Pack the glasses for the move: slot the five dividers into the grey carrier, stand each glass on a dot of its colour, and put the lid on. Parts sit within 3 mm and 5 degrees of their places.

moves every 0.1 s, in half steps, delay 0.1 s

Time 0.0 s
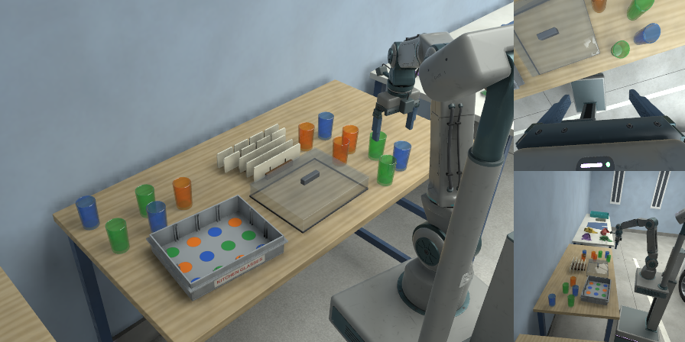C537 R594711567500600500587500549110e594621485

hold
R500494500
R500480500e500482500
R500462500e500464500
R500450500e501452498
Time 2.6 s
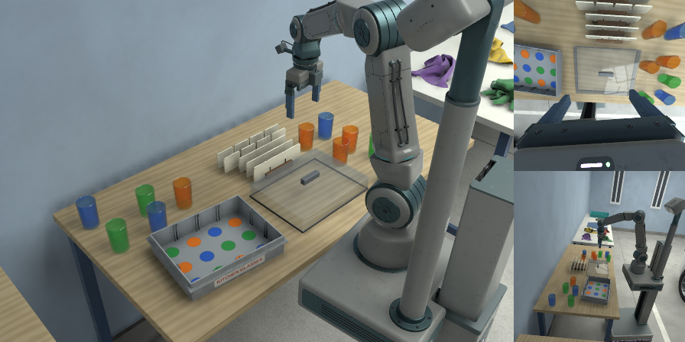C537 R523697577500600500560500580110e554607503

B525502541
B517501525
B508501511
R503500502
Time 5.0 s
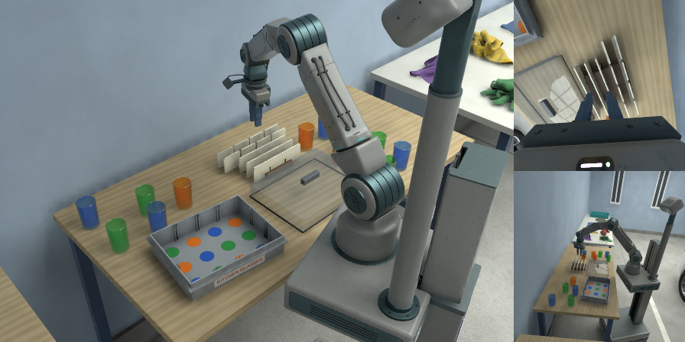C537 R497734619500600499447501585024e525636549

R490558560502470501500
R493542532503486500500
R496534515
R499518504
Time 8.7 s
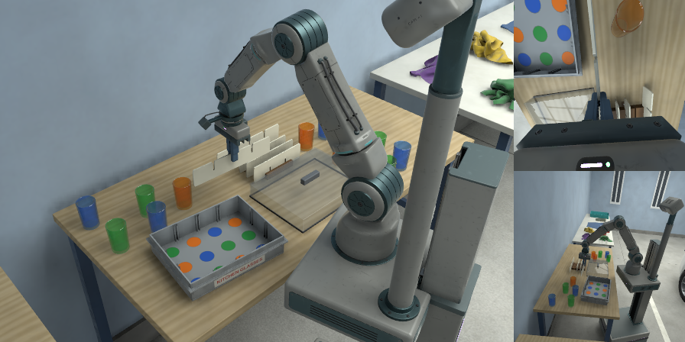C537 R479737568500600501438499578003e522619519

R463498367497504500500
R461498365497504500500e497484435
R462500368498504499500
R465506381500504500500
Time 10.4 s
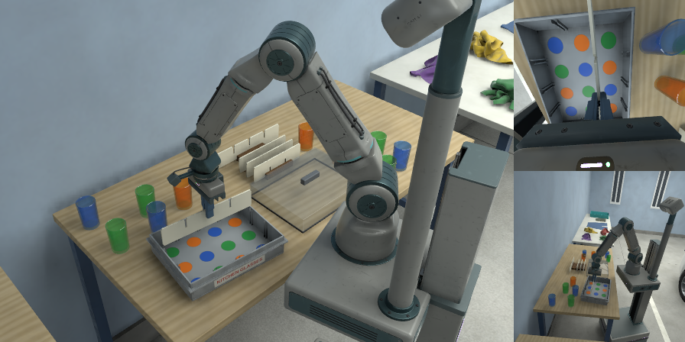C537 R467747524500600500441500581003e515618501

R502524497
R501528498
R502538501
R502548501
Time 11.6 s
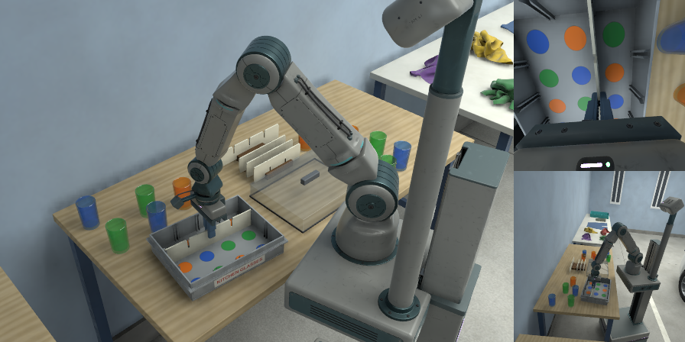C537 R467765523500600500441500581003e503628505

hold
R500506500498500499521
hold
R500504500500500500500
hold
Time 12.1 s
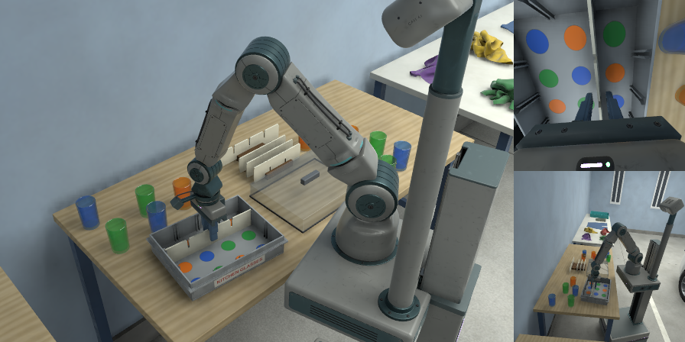C537 R467766523501600500441501581024e503629506

R500488500
R500472500
R502444501
R502412504
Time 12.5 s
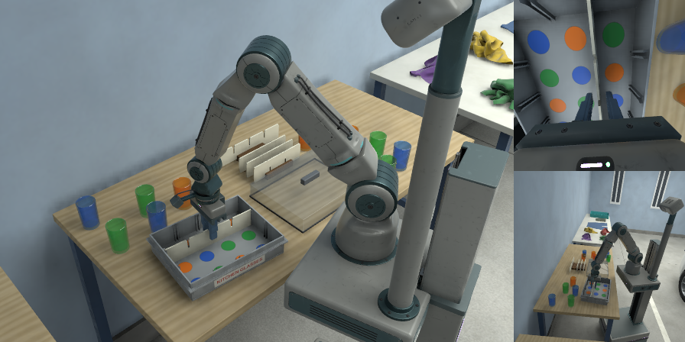C537 R467762523500600500441500581024e506625504

R504404521e563452480
R511420546
R517452580
R524478614500498500500
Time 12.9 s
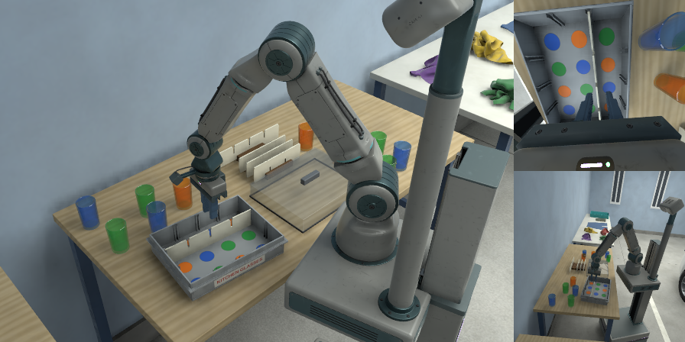C537 R469745529500600500441500581024e517617504

R530496633500496500500
R531500639500496500500
R529500637500496500500
R529500637500496500500
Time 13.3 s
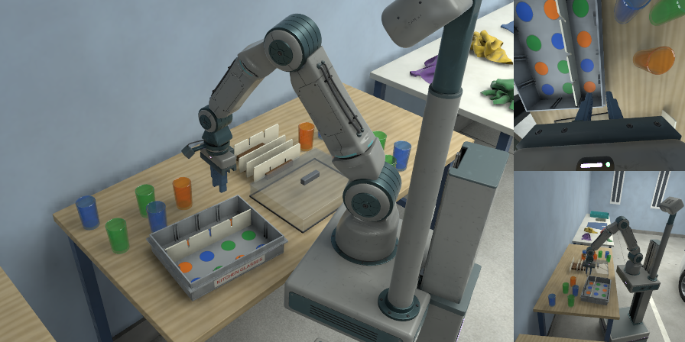C537 R474743556500600500439500580024e519620518

R529500637501494498500
R531500639501494498500e498534569
R531500639502494501500e500538570
R529500637502496501500
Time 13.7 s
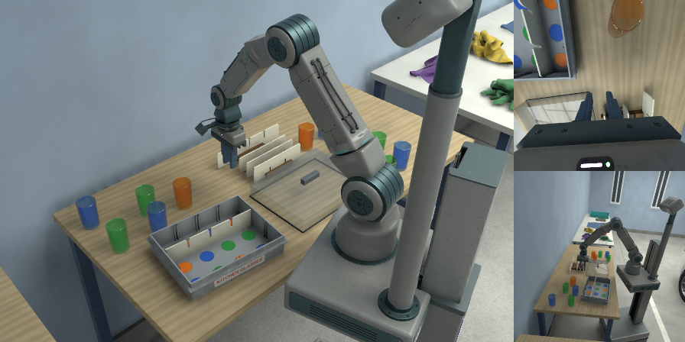C537 R481743584501600499436501577024e519627533

R530500636500496500500
R530500636500496500500
R530500636502496501500
R529500635502496501500
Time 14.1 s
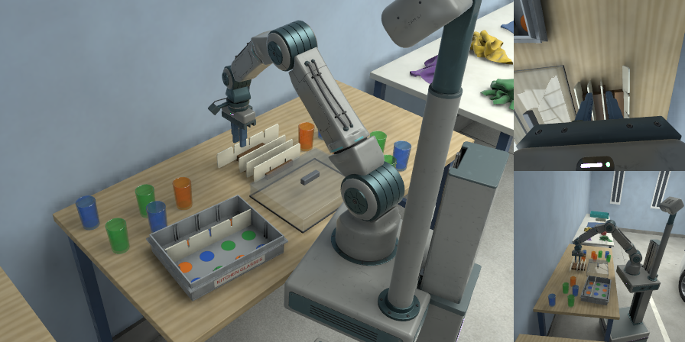C537 R487743612500600499434501575024e521638549

R525502617
R520506590
R512510557
R505518529
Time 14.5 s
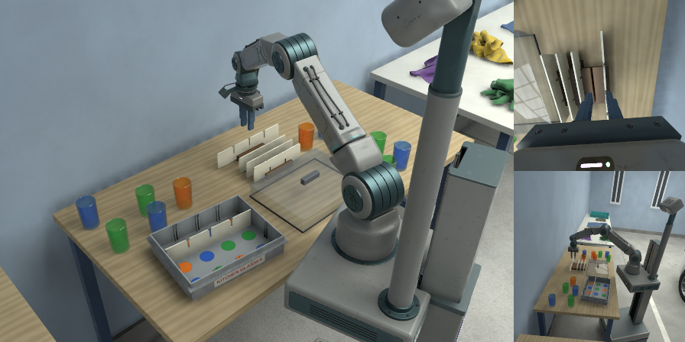C537 R492744634500600499433501574024e523651561

R500518513
hold
R500502500
hold
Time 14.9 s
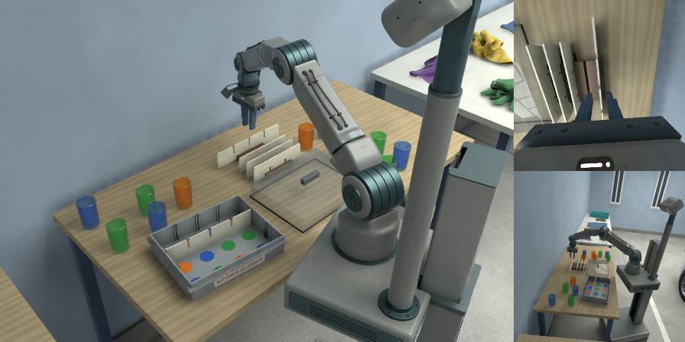C537 R492747637500600499433500574024e523653562

hold
hold
R498518499500498500500
R498540499
R499564502
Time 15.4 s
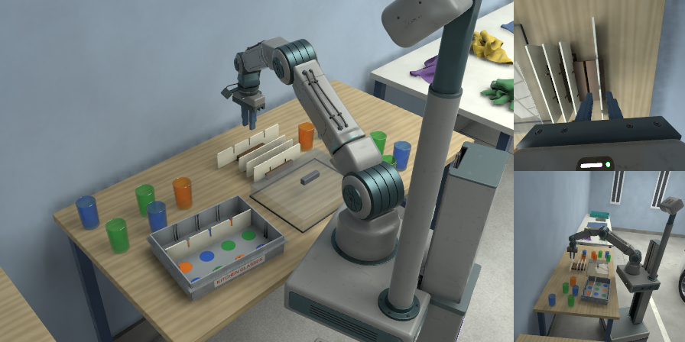C537 R492749636500600500432500574024e523655563

R499570502
R500564500
R500548500e486526505
R500528500e489516502
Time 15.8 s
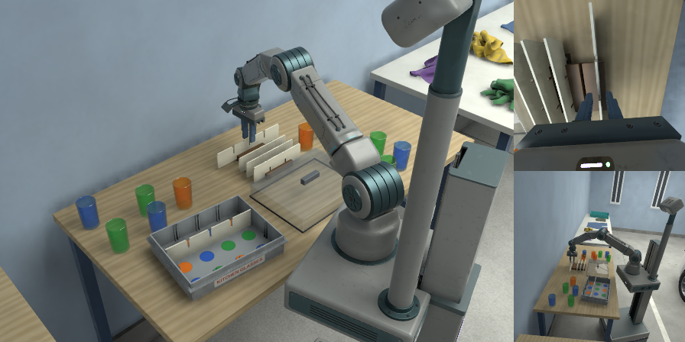C537 R492762636500600499432500574024e521661566

R498510499501500498476e494506498
hold
hold
hold
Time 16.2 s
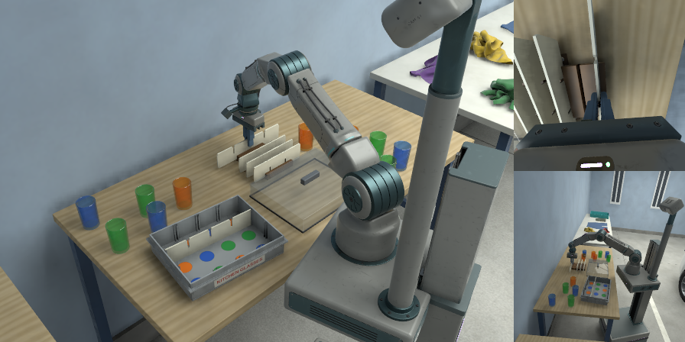C537 R492765636501600500432501574003e520662566

R500496500
R500482500
R500462500
R500436500
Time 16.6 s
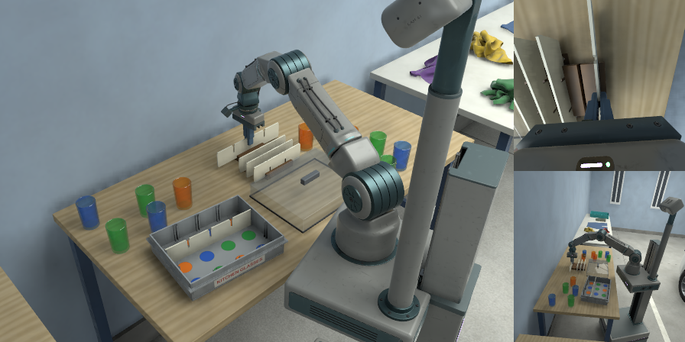C537 R492761636501600500432500574004e521660565

R501416498
R499400492
R499400479
R495426446
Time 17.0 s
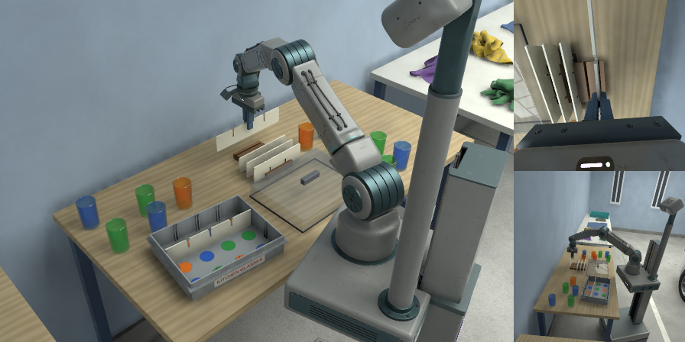C537 R492742635500600500432500574004e523650560

R491458413500502500500
R485484384
R485494368500504500500e494424418
R485500361497504500500e496432416
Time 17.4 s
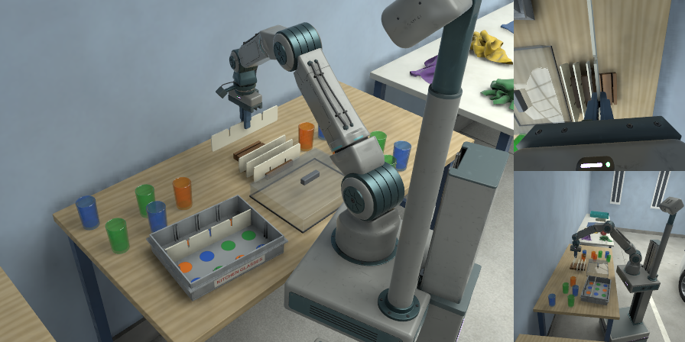C537 R489737613500600501433500575004e523633545

R486500359497504500500
R486500359498504499500
R485500361498504499500
R483500360498504499500
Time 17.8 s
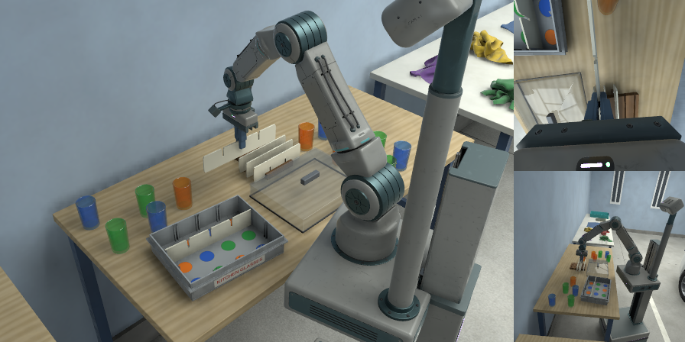C537 R486737584500600500436500577004e524622529

R485500361500504500500
R486500359500506500500
R485500358
R483500360498504499500
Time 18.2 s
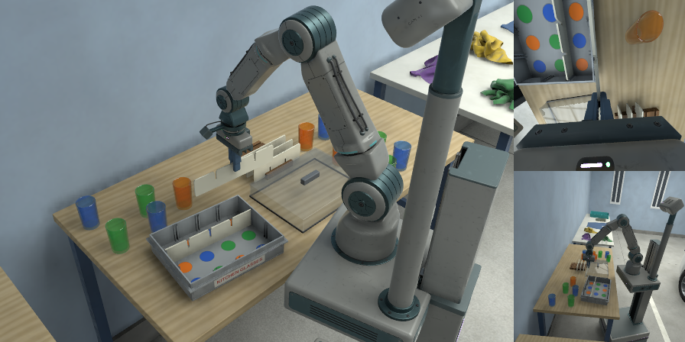C537 R483737555500600501438500579004e527615514

R483500360497504500500
R483500360497504500500
R487500362
R487504375500502500500
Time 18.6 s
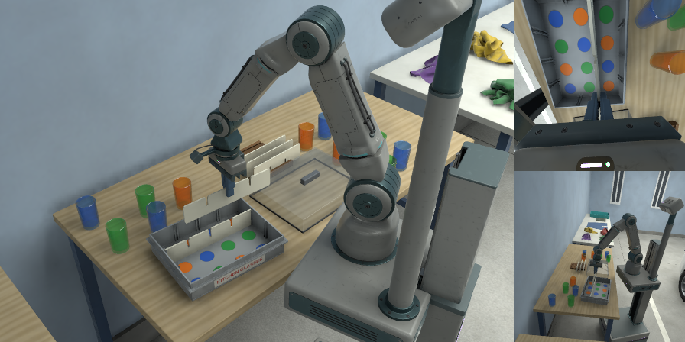C537 R479737527500600500440500580004e530611502

R488510393
R492524424e481506468
R495536454
R497542478498502499500
